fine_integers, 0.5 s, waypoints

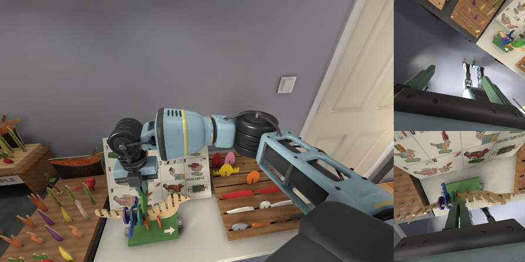R 497 -45 181, 0 0 -100, -33 -94 0, 5. L 344 304 460, 0 0 -100, 0 -100 0, 110. Base. Head -28 32. Camera 142 -43 600, 74 -40 -53, -48 -88 0
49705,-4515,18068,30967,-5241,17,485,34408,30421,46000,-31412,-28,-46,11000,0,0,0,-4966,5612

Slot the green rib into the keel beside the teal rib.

49705,-4510,15278,31003,-5390,193,0,34406,30400,46024,-31393,-28,-277,11000,-21,-48,2,-4958,5613
